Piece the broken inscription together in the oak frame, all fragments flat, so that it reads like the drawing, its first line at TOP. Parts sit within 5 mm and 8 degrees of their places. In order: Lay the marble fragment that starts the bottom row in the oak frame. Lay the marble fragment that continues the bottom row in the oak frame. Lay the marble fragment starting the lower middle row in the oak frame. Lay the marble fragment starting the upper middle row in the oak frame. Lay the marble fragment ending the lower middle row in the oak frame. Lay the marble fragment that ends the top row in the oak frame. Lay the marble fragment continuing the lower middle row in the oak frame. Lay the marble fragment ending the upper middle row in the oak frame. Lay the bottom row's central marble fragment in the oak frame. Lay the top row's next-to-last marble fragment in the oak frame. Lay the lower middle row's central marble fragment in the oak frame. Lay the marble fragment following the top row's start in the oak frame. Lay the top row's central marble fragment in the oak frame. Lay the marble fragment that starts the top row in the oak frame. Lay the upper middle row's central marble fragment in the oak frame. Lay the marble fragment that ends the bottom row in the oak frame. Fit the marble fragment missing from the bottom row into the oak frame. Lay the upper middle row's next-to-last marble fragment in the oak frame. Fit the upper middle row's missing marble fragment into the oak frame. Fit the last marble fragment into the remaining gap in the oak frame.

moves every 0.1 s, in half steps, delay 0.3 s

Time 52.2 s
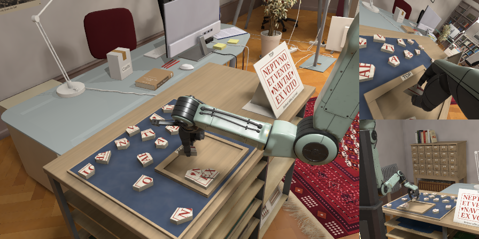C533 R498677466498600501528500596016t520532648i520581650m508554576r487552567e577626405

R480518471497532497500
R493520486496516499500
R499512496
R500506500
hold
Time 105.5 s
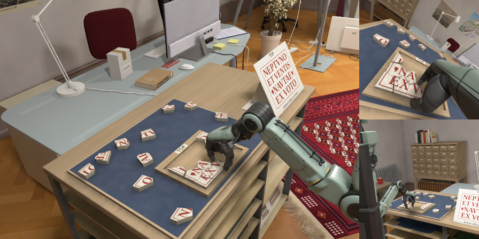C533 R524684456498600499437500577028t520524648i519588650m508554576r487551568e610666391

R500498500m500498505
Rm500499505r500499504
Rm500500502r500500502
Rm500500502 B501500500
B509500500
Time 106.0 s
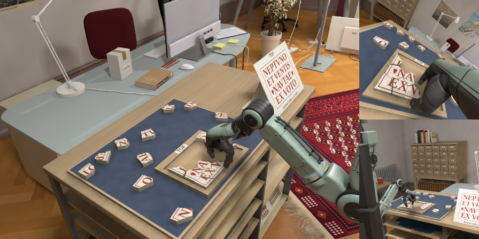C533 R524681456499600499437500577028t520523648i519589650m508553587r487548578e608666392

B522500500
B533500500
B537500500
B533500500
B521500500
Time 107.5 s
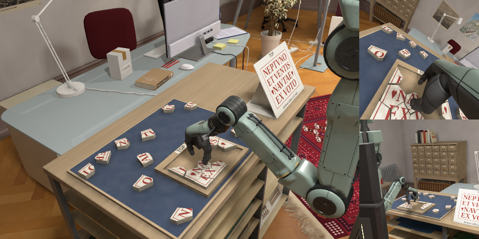C533 R506682462499600499437500577028t520523648i519589650m508552590r487548580e591666398

R488496505500502500500t500496500i500503500
R474490512500504500500t500494500i500506500
R443488529500508500500
R409490544500514500500
R388494555500520498500
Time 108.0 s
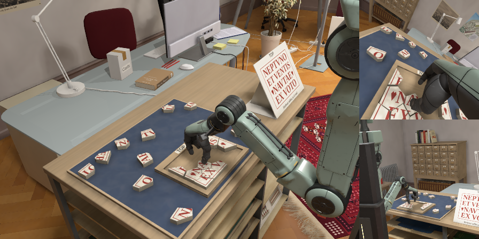C533 R505681463499600499438500578031t520522648i519591650m508552590r487548580e590666398

R379498559500522498500
R381498557502520500500
R388498555501520502500
R393498552501518502500
R399498550502516500500
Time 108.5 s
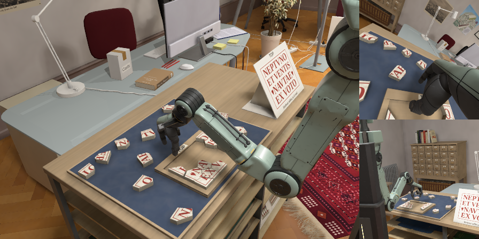C533 R477679476500600499451501587037t519518648i519595650m508552590r487548580e565663413

R404500549502516500500
R413500543502516500500
R423500539501514502500
R427500536501512502500
R437506530502510500500
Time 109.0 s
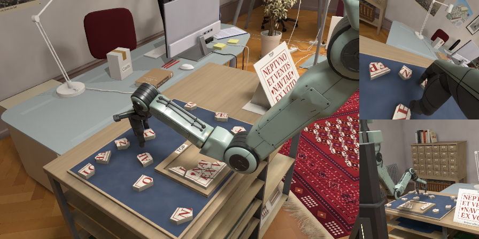C533 R449679490501600499466501594037t519518648i519595650m508552590r487548580e538650425

R449514525502510500500
R470516515501506502500
R488512505
hold
R502502500
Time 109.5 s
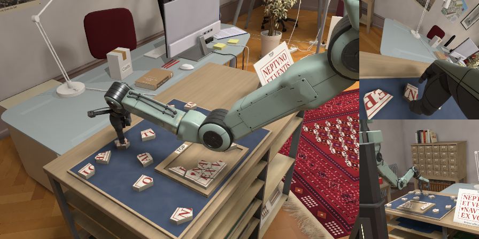C533 R432681498501600499477501597037t519518648i519595650m508552590r487548580e521635433

hold
hold
hold
hold
R502508499
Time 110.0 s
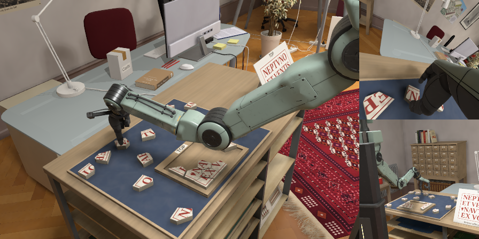C533 R431682498500600500477500597037t519518648i519595650m508552590r487548580e520634433

R502518499
R500526498
R500526500t500502500i500498500
R500524500t500504500
R500518500t500508500i500493500m500500498r500500498
R500510500t500503500i500498500m499500500r500500501
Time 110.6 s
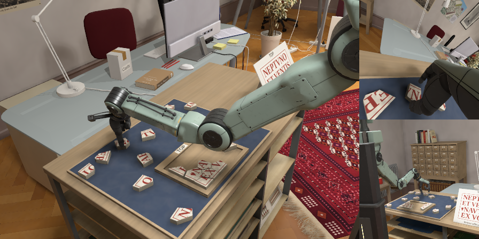C533 R432685498500600500477500597037t519518648i519595650m508552590r487548580e520634433

R500504500t500504500i500496500r500500501
R500502500t500506500i500495500m500500501r500500501
Rt500503500
Rt500499500i500499500
Rt501505499i501492499m500500499r500500498
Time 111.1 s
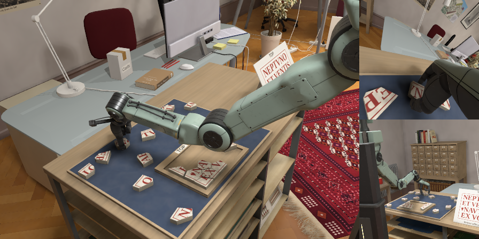C533 R431690498500600500477500597029t519523648i520590650m508552589r487548580e520634433

Rt501513498i502486497m500500496r500500496
Rt501518496i502482496
Rt501517497m500500496r500500496
Rt501518496i502483496m500500496r500500497
Rm500500496r500500497
R500494500m500500496r500500497
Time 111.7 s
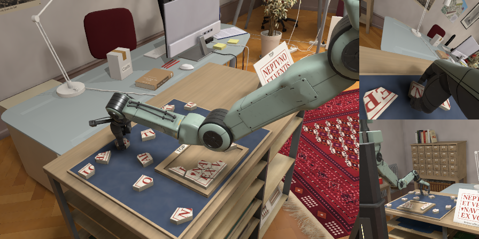C533 R431690498500600500477500597025t519525648i520587650m508552586r487549577e520634433

R500486500m500500496r500501497
R500466500
R504450499500498500500m500500497r500501497
R526448496500494500500
R551458494500490500500m500501498r500501497
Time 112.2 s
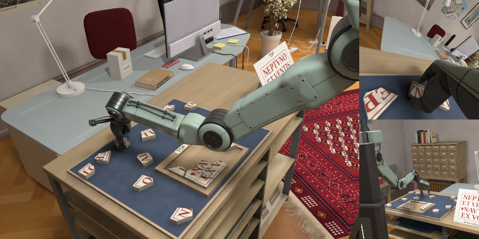C533 R431689498500600500477500597025t519526648i519587650m508552580r487549572e520634433

R570476492500488500500
R582490491500484500500
R591498489500482498500m500501499r500501499
R600500487499480498500
R612502486498478500500
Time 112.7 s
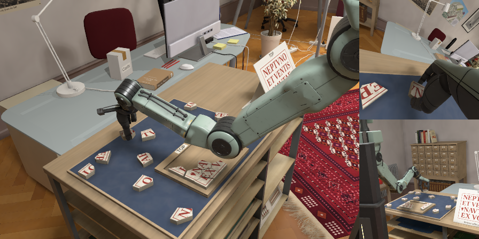C533 R441677497499600500470500595025t519526648i519587650m508553577r487550568e529642431

R625502487500476500500
R636502484500474498500
R640502483499474498500
R640504483499472498500
R623510485499476498500
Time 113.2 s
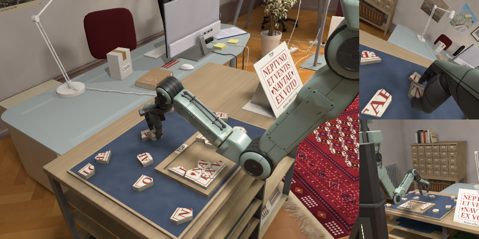C533 R470677494499600501452499587026t519526648i519587650m508554576r487551567e553657425

R589520489498482500500
R553522494498490500500
R523518499499496498500
hold
R500504500
